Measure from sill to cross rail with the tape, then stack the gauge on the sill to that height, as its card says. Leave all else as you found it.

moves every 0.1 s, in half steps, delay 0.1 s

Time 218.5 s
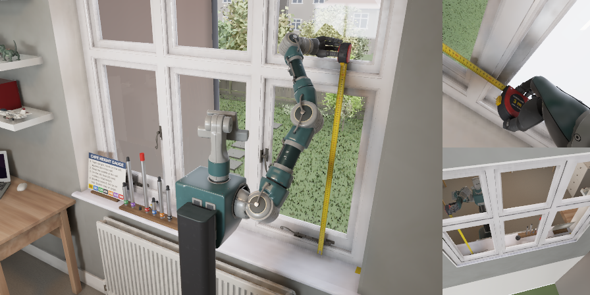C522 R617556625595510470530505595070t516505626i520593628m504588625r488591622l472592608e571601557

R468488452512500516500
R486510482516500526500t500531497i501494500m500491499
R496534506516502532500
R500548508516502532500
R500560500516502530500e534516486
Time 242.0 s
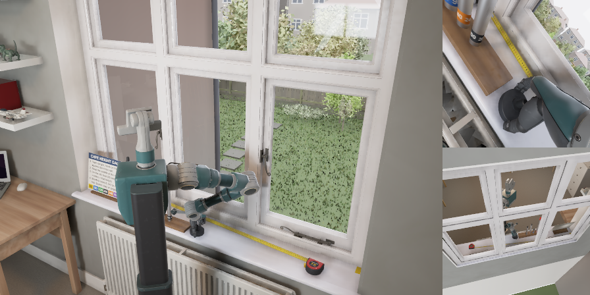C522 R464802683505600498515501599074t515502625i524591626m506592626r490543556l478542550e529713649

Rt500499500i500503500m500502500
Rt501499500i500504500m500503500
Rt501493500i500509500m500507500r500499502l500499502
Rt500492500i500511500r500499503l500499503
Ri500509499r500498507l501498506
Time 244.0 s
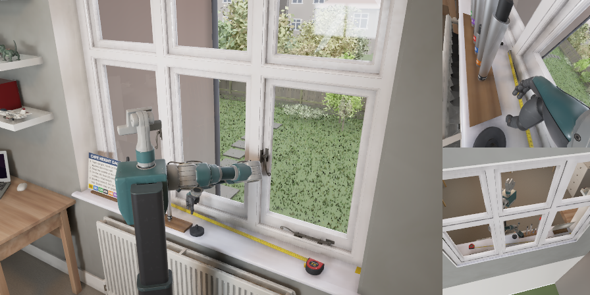C522 R455780705495599491469507595043t515517625i524576625m507575625r490540566l478539559e533698651

R436460564496466498500t500503500
R420470557496468490500t500504499i500497500m500496499r500500499
R408478551496468486500t500501500i500499500m500499500r500499500
R404484549494468484500t500501500r500499500
R404486547494468484500t500499500r500500501e401490583
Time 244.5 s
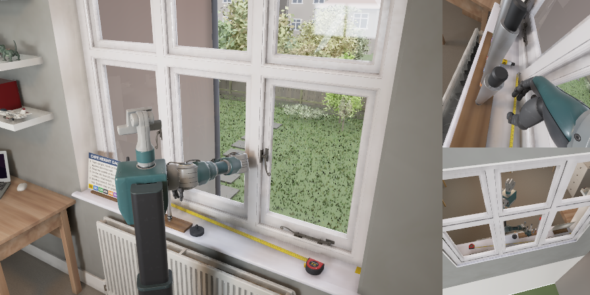C522 R435772722506599486442514580035t515522624i523572625m507572625r490540566l478539559e519696670

R404486545494468484500r500501500
R406484545496470482500
R406486545496470484500
R412492541498472488500
R430508536502476494500
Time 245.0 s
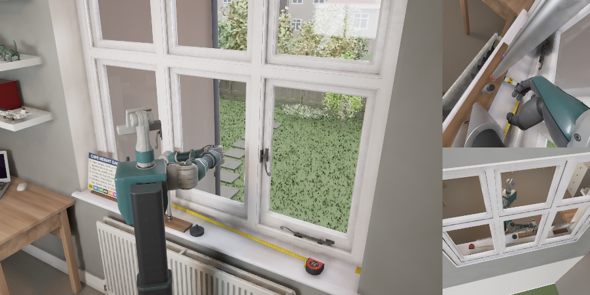C522 R408768736526595485424530557036t515521624i523572625m507572625r490540566l478539559e484695691

R450526530508482502500
R466542526512488512500
R474550524514492516500
R476552522516494516500e486536494
R476552522516492516500e484536494
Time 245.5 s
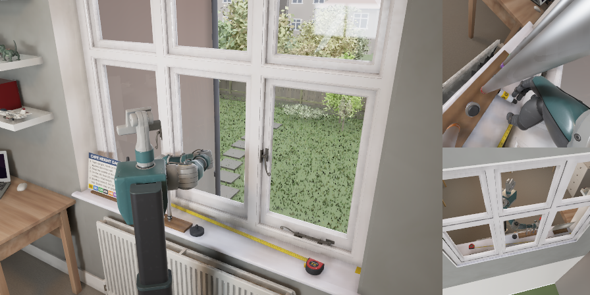C522 R399778744521598496416520550036t515521624i523572625m507572625r490540566l478539559e476702692

R478550522514492516500
R480544518512494514500
R488530510508496510500
R494516504506498506500
R496506502
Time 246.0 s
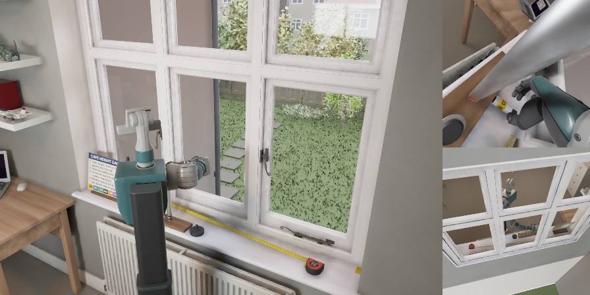C522 R394789750509599507412505547036t515521624i523572625m507572625r490540566l478539559e472710690

hold
hold
R498498496
R498498496
hold
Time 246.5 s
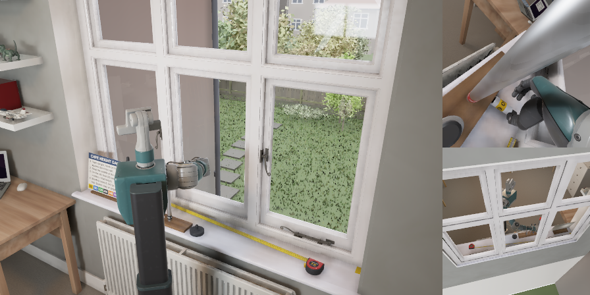C522 R394790751509599508412504547036t515521624i523572625m507572625r490540566l478539559e471711689

hold
hold
hold
hold
R498498496
